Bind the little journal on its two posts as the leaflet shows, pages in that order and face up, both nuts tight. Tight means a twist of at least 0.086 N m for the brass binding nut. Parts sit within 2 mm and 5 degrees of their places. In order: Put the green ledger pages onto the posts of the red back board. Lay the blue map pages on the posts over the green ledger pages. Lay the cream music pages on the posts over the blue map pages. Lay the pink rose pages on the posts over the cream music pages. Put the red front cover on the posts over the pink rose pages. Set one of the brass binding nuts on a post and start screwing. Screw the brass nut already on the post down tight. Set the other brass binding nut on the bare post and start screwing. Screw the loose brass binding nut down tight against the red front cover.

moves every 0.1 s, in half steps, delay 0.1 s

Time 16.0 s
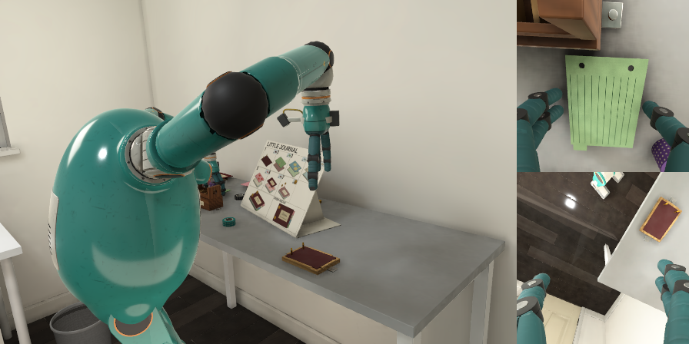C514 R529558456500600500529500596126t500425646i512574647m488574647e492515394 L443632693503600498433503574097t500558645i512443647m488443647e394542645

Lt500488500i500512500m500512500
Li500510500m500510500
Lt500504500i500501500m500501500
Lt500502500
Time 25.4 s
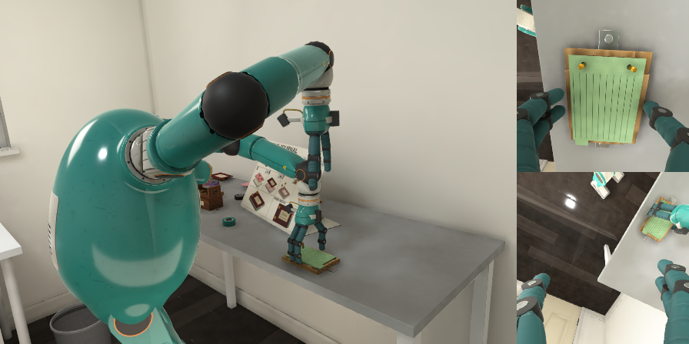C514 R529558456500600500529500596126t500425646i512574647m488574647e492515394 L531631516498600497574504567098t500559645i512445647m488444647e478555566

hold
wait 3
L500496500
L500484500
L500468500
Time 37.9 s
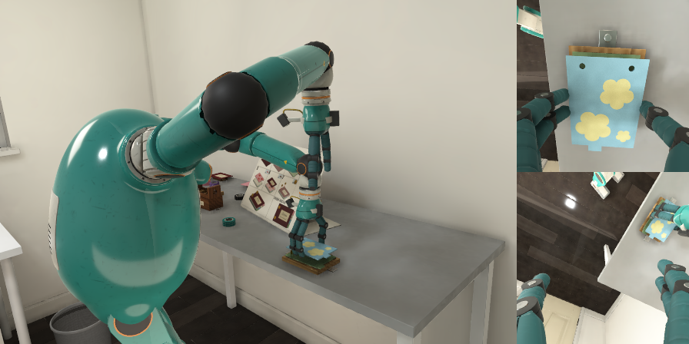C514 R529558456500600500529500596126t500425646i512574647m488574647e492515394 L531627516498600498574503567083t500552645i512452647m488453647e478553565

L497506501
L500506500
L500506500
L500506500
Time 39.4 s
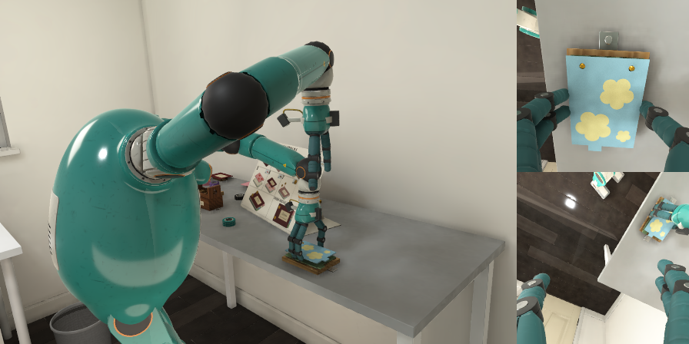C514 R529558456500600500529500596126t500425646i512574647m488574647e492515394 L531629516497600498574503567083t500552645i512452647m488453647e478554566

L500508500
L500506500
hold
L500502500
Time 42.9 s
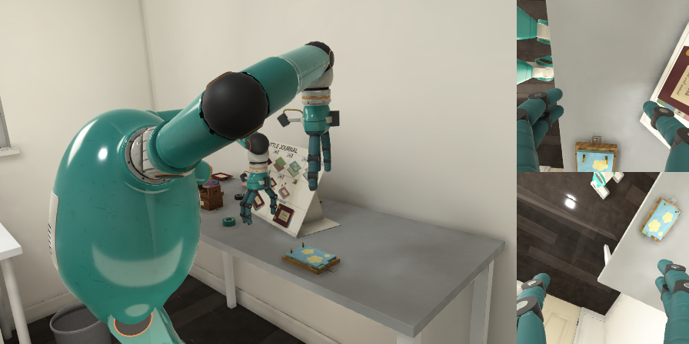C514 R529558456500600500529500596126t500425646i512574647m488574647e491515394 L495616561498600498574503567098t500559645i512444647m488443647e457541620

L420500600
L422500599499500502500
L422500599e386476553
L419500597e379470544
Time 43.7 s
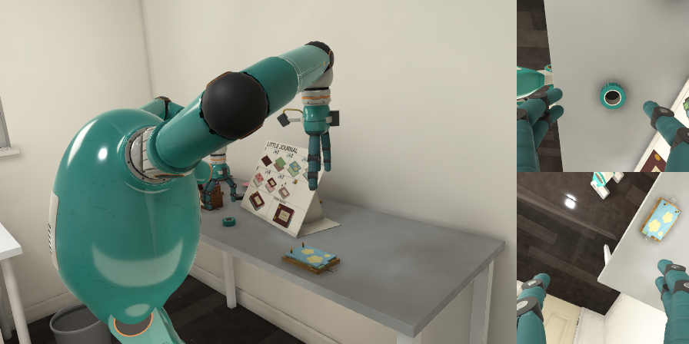C514 R529558456500600500529500596126t500425646i512574647m488574647e491515394 L458616603498600497574503567098t500559645i512444647m488443647e406532644

L390500562
L391500565
L395500571
L401500578
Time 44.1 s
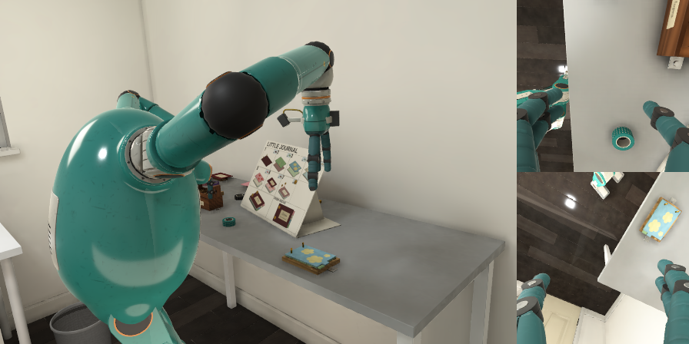C514 R529558456500600500529500596126t500425646i512574647m488574647e491515394 L434616617498600498574503567098t500559645i512444647m488443647e376524640

L406500585
L409500588e429470448
L412500587e444478455
L414504584e457482463
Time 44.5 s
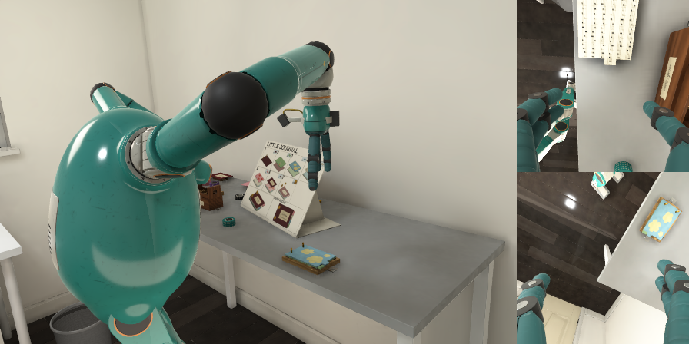C514 R529558456500600500529500596126t500425646i512574647m488574647e491515394 L414616635498600498574503567098t500559645i512444647m488443647e357515629

L426512572e478490477
L441520557
L460522539
L475518526
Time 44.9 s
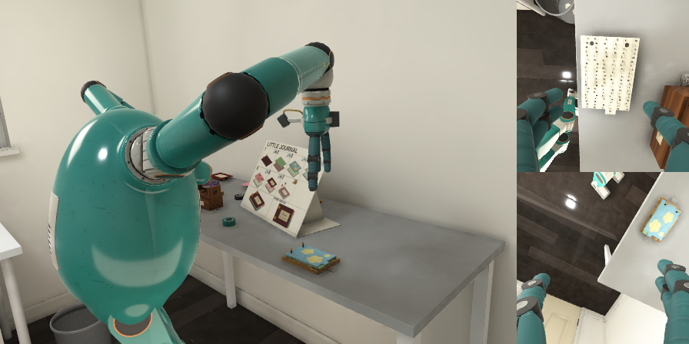C514 R529558456500600500529500596126t500425646i512574647m488574647e492515394 L399619650497600498574504567098t500559645i512444647m488443647e351513623

L488512512
hold
hold
hold
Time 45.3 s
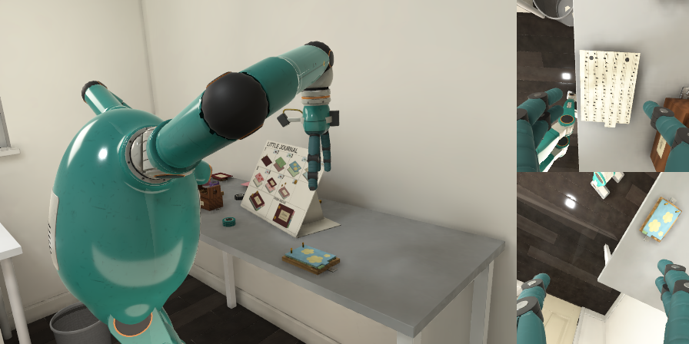C514 R529558456500600500529500596126t500425646i512574647m488574647e491515394 L397621652498600498574503567098t500559645i512444647m488443647e351513624

hold
L501512503
L499524506
L499532508497500501500
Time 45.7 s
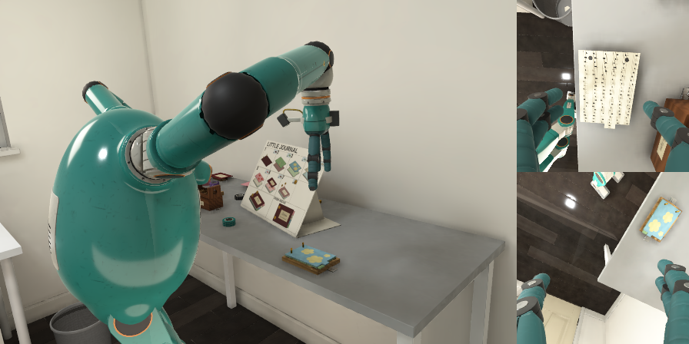C514 R529558456500600500529500596126t500425646i512574647m488574647e492515394 L397623652497600498574503567098t500559645i512444647m488443647e352513624

L499534508
L499534506
L499528502
L498520499
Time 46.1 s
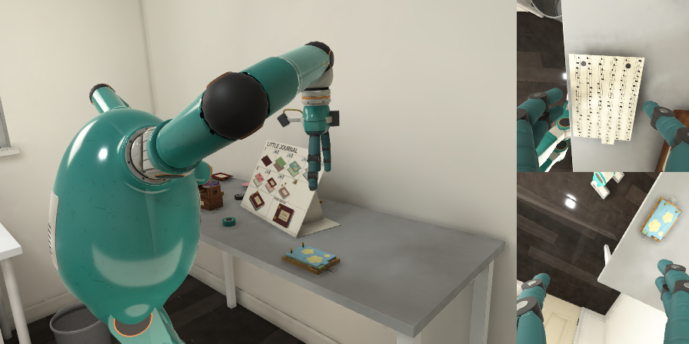C514 R529558456500600500529500596126t500425646i512574647m488574647e492515394 L397630654497600497574504567098t500559645i512444647m488443647e356516628

L500514500
hold
hold
hold
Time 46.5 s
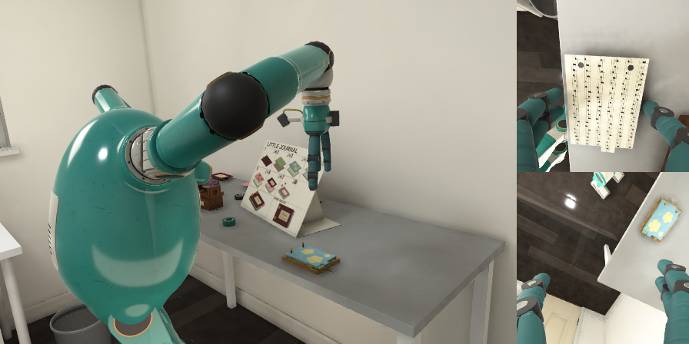C514 R529558456500600500529500596126t500425646i512574647m488574647e492515394 L396633654497600497574504567098t500559645i512444647m488443647e357517630

Lt500491500i500508500m500508500
Lt500487500i500512500m500512500
Li500512500m500512500
Lt500493500i500505500m500505500
Lt500503500i500501500m500501500
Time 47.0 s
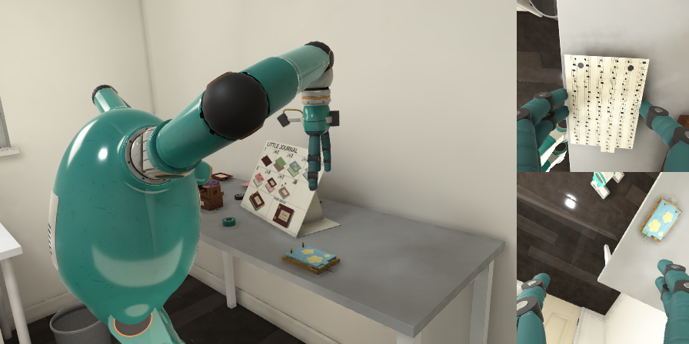C514 R529558456500600500529500596126t500425646i512574647m488574647e492515394 L396633654497600497574504567082t500551645i512451647m488451647e357517630

Lt500502500i500502500
hold
Lt500496500i500504500m500504500
Lt500495500m500505500
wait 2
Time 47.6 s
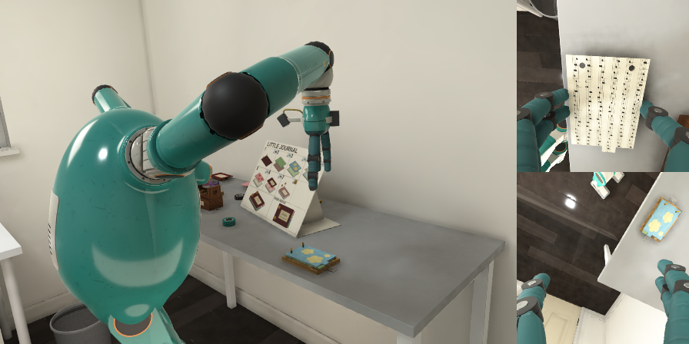C514 R529558456500600500529500596126t500425646i512574647m488574647e492515394 L396633654497600497574504567083t500552645i512452646m488452647e357517630

L500486500
L501466498
L504444495
L516432485
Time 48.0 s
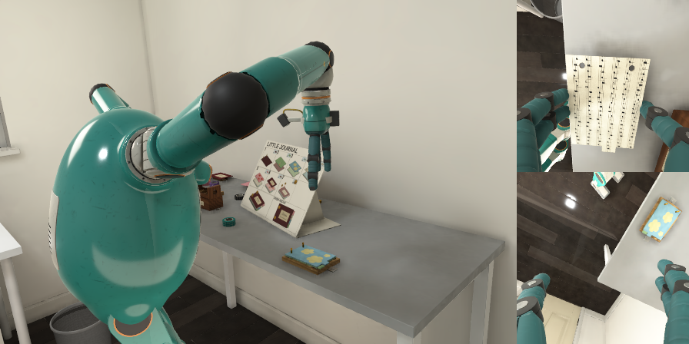C514 R529558456500600500529500596126t500425646i512574647m488574647e492515394 L397628654497600497574504567083t500552645i512452646m488452647e356516628

L545442459e478492481
L572460434
L588480417
L593494411
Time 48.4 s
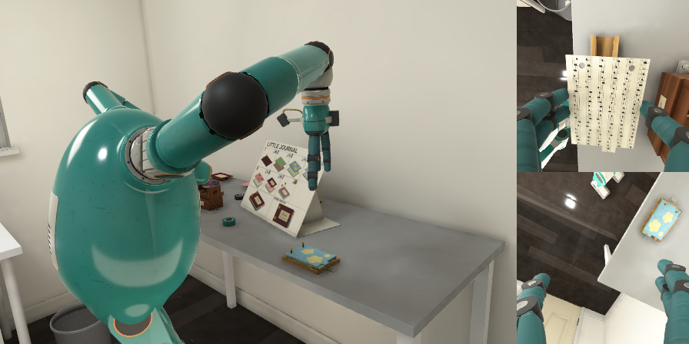C514 R529558456500600500529500596126t500425646i512574647m488574647e492515394 L408616643497600497574504567083t500552645i512452646m488452647e352514624

L596500410
L598500410
L596500410
L597500408
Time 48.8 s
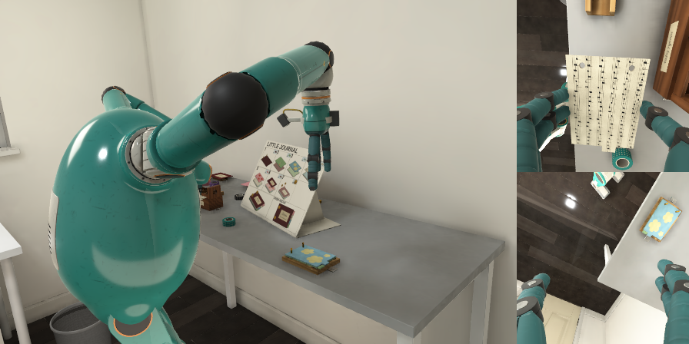C514 R529558456500600500529500596126t500425646i512574647m488574647e492515394 L429616624497600497574504567083t500552645i512452646m488452647e364519634

L595500407e623538543
L592500408e634538530
L593500406501500498500e641540518
L590500403e646540503
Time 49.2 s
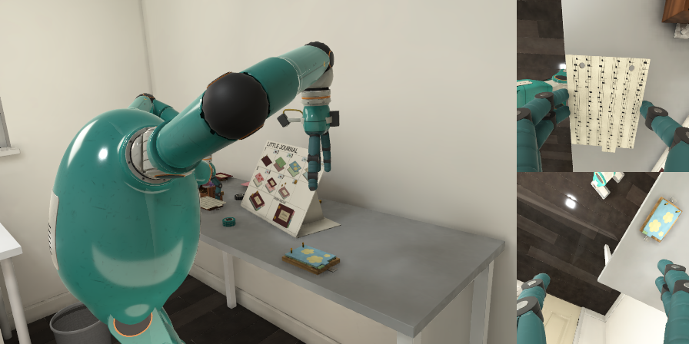C514 R529558456500600500529500596126t500425646i512574647m488574647e492515394 L449616604497600497574504567083t500552645i512452646m488452647e390528644

L590502403e649536486
L592498404e646530470
L590500403e639528456
L588502404e629526444
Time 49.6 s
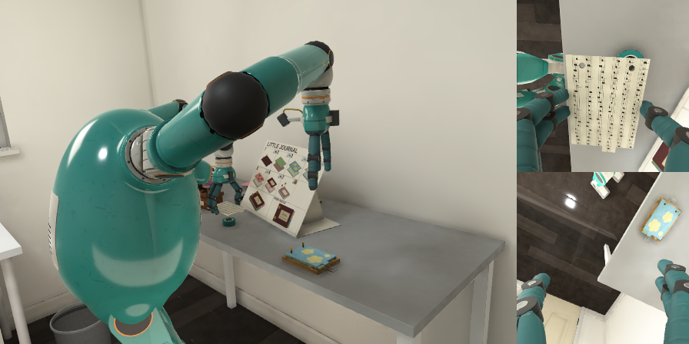C514 R529558456500600500529500596126t500425646i512574647m488574647e491515394 L469616582497600497574504567083t500552645i512452646m488452647e422535641

L590500405501500498500e621520432
L590500405
L590500403
L592500404
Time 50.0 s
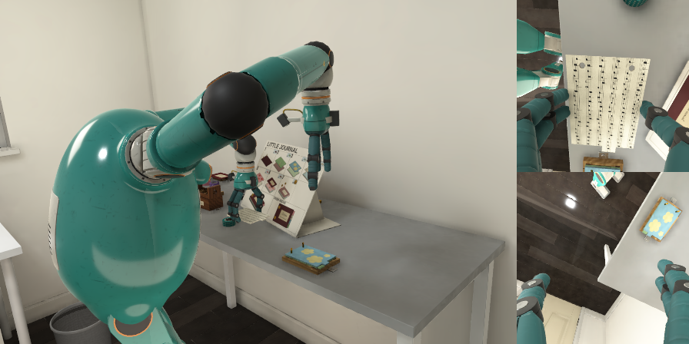C514 R529558456500600500529500596126t500425646i512574647m488574647e492515394 L488616561497600498574504567083t500552645i512452646m488452647e449541627

L590500403
L588500404
L590500405
L591500405
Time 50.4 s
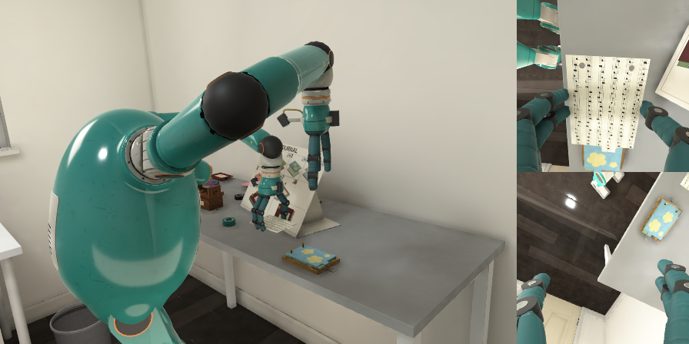C514 R529558456500600500529500596126t500425646i512574647m488574647e492515394 L508616540497600497574504567083t500552645i512452646m488452647e467544606

L589504406
L584508411502500496500
L571520427
L553532445
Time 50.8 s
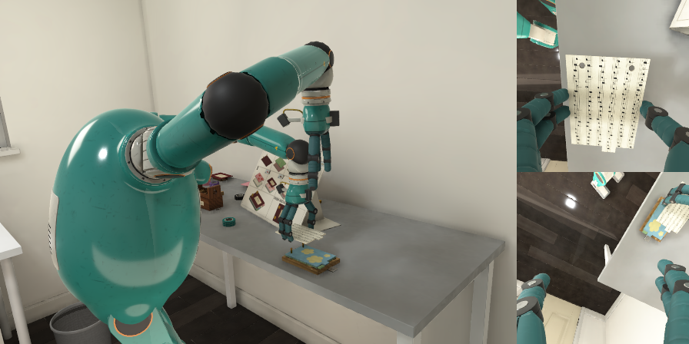C514 R529558456500600500529500596126t500425646i512574647m488574647e492515394 L526617520497600498574504567083t500552645i512452646m488452647e477547579

L536536464
L522530481
L511518494
L504506500
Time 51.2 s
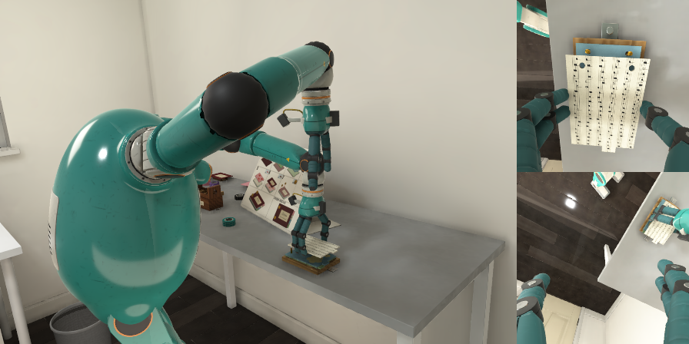C514 R529558456500600500529500596126t500425646i512574647m488574647e492515394 L533624513497600498574504567083t500552645i512452646m488452647e478552562

hold
hold
L493508510
L486514516
L486514516
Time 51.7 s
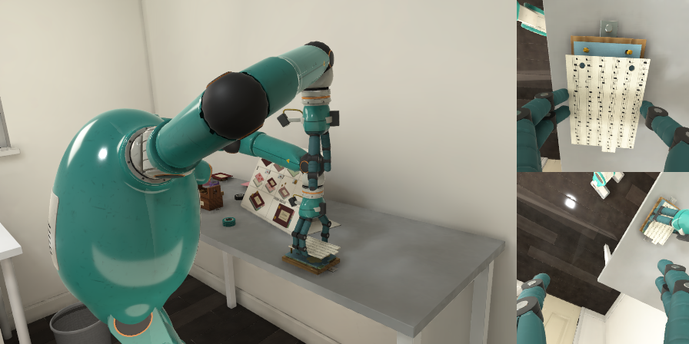C514 R529558456500600500529500596126t500425646i512574647m488574647e491515394 L533625514498600498574503567083t500552645i512452646m488452647e478553562

L491510509
L496508505
L497506501
L500504500
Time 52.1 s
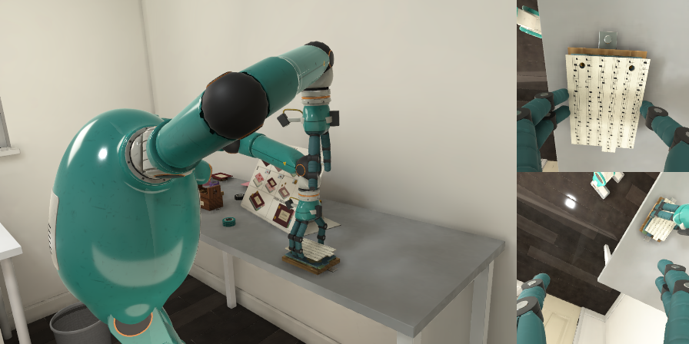C514 R529558456500600500529500596126t500425646i512574647m488574647e492515394 L531628516498600498574503567083t500552645i512452646m488452647e478554566

L500504500
L500506500
L500506500
hold
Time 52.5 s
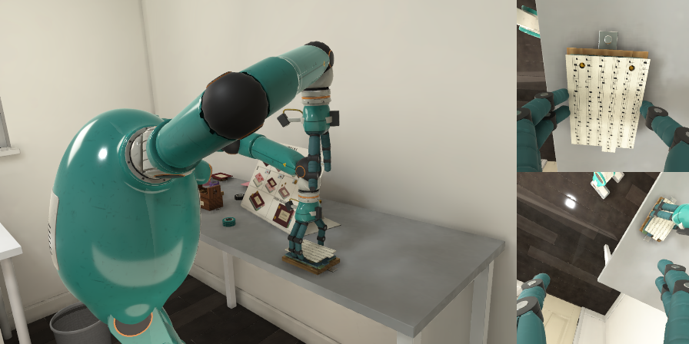C514 R529558456500600500529500596126t500425646i512574647m488574647e492515394 L531629516498600498574503567083t500552645i512452646m488452647e478554566

hold
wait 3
L500502500
L500504500
L500506500
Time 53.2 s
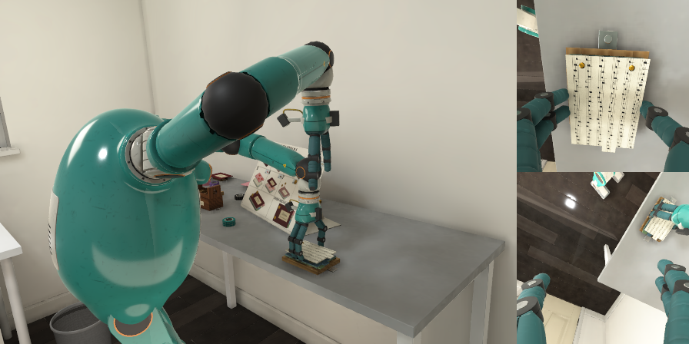C514 R529558456500600500529500596126t500425646i512574647m488574647e492515394 L531629516498600498574503567083t500552645i512452646m488452647e478555566

L500508500
L500508500
L500506500
hold
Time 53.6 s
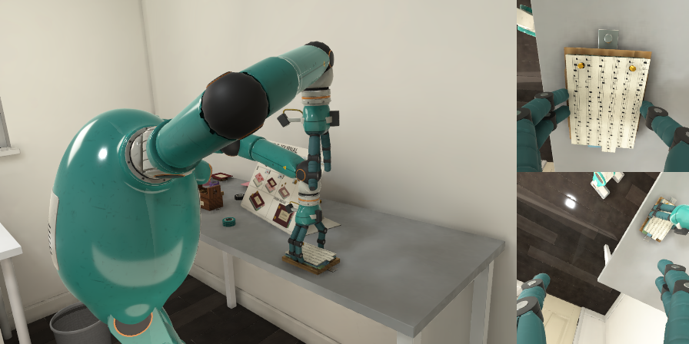C514 R529558456500600500529500596126t500425646i512574647m488574647e492515394 L531631516498600498574503567083t500552645i512452646m488452647e478556566

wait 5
Lt500497500
Lt500499500i500501500m500502500
Lt500501500i500499500m500499500
Lt500502500i500498500m500498500
Lt500503500i500497500m500497500
Lt500504500i500496500m500496500
Lt500506500i500492500m500492500
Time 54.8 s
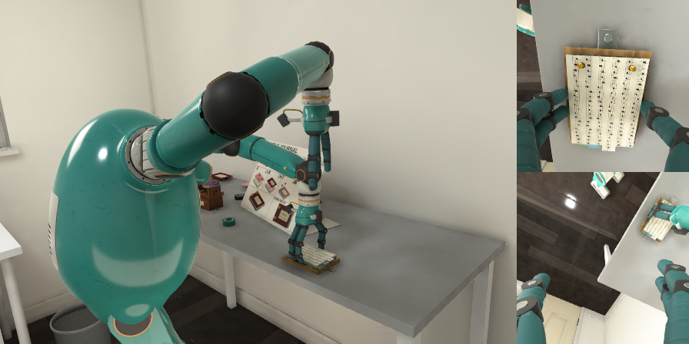C514 R529558456500600500529500596126t500425646i512574647m488574647e492515394 L531631516498600498574503567086t500554645i512451647m488451647e478556566

Lt500504500
Lt500501500
hold
hold
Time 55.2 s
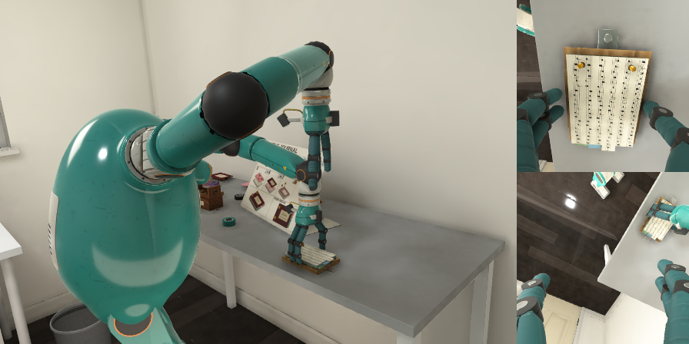C514 R529558456500600500529500596126t500425646i512574647m488574647e492515394 L531631516498600498574503567098t500558645i512443647m488443647e478556566

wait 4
L500490500
L500474500
L496452505
L491434511
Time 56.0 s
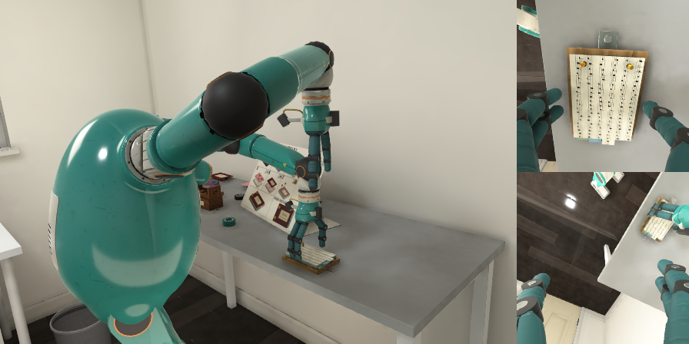C514 R529558456500600500529500596126t500425646i512574647m488574647e492515394 L531627516498600498574503567098t500558645i512443647m488443647e478554566

L477424536500498500500
L457424562499494502500
L440430583499490502500
L432440592499488502500
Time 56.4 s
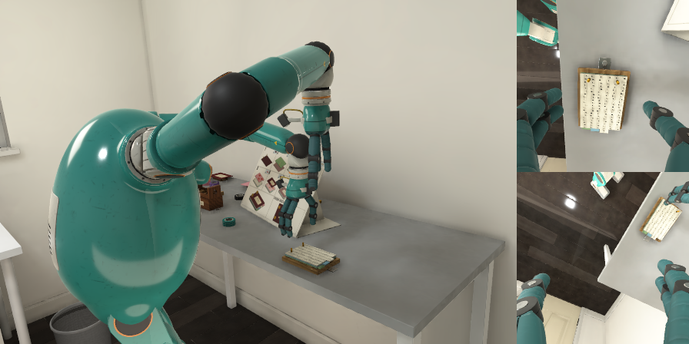C514 R529558456500600500529500596126t500425646i512574647m488574647e491515394 L524611526498600498572503570098t500558645i512443647m488443647e477545580

L428446595499486502500
L427446597501486503500
L427446597501486503500
L430446596499486502500
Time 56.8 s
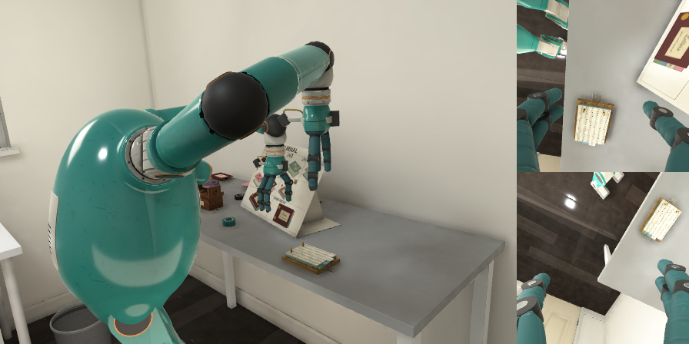C514 R529558456500600500529500596126t500425646i512574647m488574647e491515394 L508599546499600498565503576098t500558645i512443647m488443647e468536605

L430446596499486502500
L427446598501486503500
L427446597501486503500e401460572
L430446596501486503500
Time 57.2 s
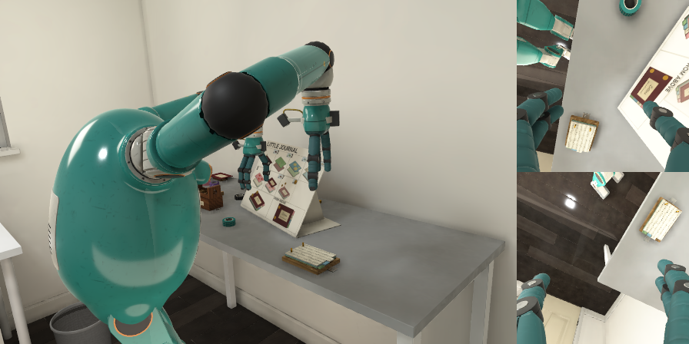C514 R529558456500600500529500596126t500425646i512574647m488574647e491515394 L493587567499600497556503583098t500558645i512443647m488443647e450528625

L430444596499486502500
L430448596498486504500
L429446597501484503500
L429444597501484503500
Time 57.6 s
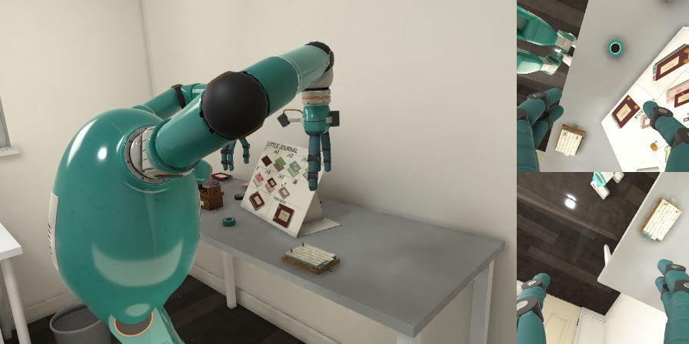C514 R529558456500600500529500596126t500425646i512574647m488574647e491515394 L478575587499600497547503588098t500558645i512443647m488443647e425521637

L428444595501486503500
L432448592499486502500
L440454583500486500500
L451460570502488501500
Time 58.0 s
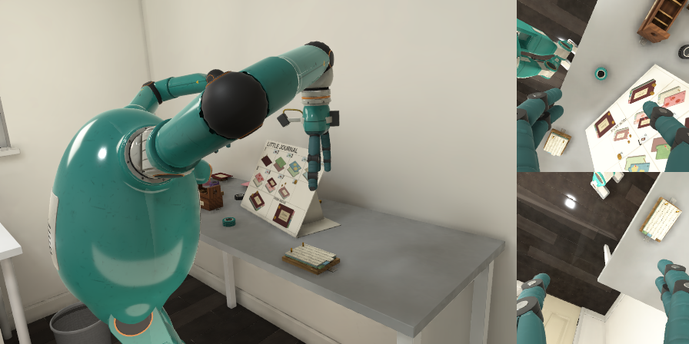C514 R529558456500600500529500596126t500425646i512574647m488574647e491515394 L463564608499600496537504593098t500558645i512443647m488443647e399517641

L463470551501490503500
L475480535501492503500
L485490518502494501500
L494496508
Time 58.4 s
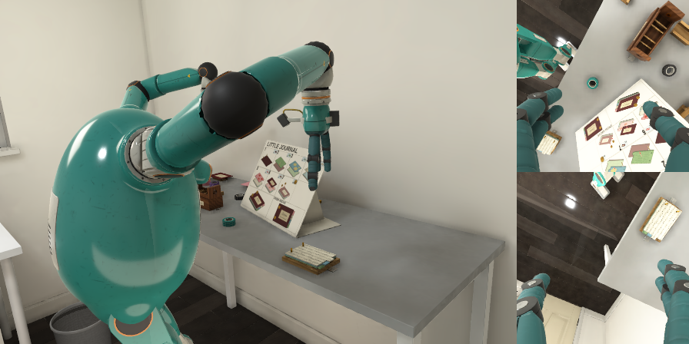C514 R529558456500600500529500596126t500425646i512574647m488574647e491515394 L455558618499600496531504595098t500558645i512443647m488443647e386516640

hold
hold
hold
B500502495
B500506484
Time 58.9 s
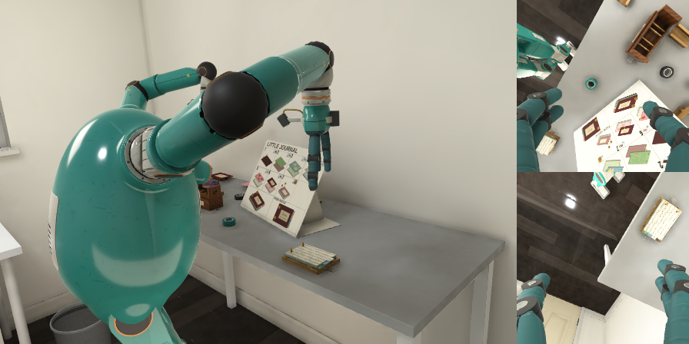C514 R529558456500600500529500596126t500425646i512574647m488574647e492515394 L455558618499600497530503595098t500558645i512443647m488443647e385515640

L500500500 B501511470
B502516456
B503521445
B503524436
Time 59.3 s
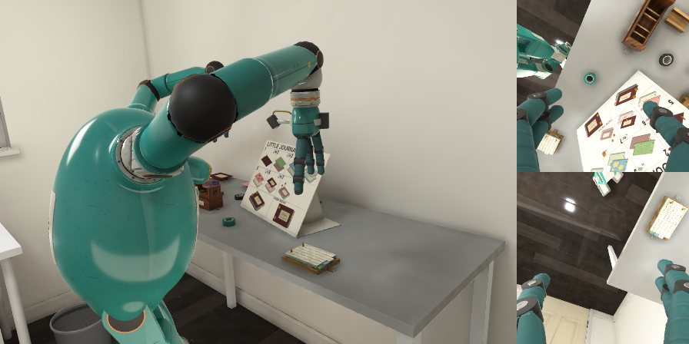C514 R521558449500600500538500592126t500425646i512574647m488574647e480515392 L464557618499600497540503592098t500558645i512443647m488443647e395515646

B503526430
B503527427
B503528427
B503527429
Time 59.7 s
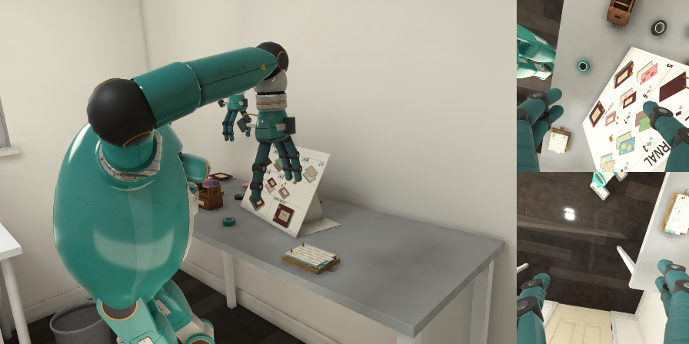C514 R503558440500600500557500582126t500425646i512574647m488574647e452515392 L483557617498600497558503581098t500558645i512443647m488443647e420515658

B503524435
B503520444
B502516455
B501512468
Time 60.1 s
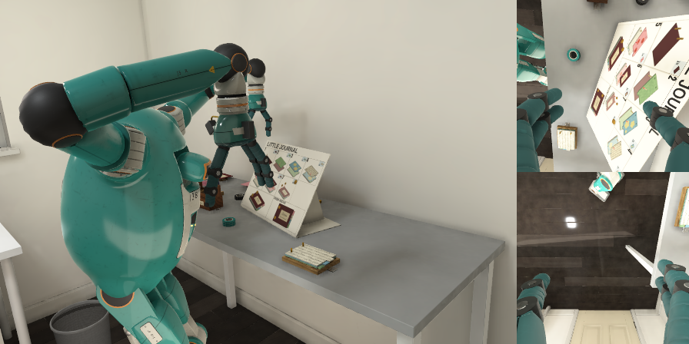C514 R486558435500600500571500570126t500425646i512574647m488574647e425515398 L499558613497600498572503569098t500558645i512443647m488443647e447515665

B501507482
hold
hold
hold
